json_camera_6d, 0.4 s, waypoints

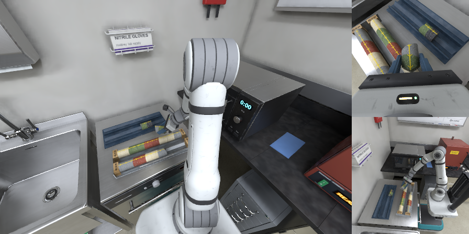R -90 72 748, -67 45 59, 18 -67 72, 47. Base. Camera 673, 0 -74 -67
{"arm": {"position": [-0.090, 0.072, 0.748], "rotation": [-0.717, -0.592, -0.368, 0.181, -0.668, 0.722], "gripper": 0.047}, "base": [0.000, 0.000, 0.000]}

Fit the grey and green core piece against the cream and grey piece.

{"arm": {"position": [-0.005, 0.123, 0.717], "rotation": [-0.629, -0.414, -0.658, -0.308, -0.645, 0.700], "gripper": 0.037}, "base": [0.000, 0.000, 0.000]}
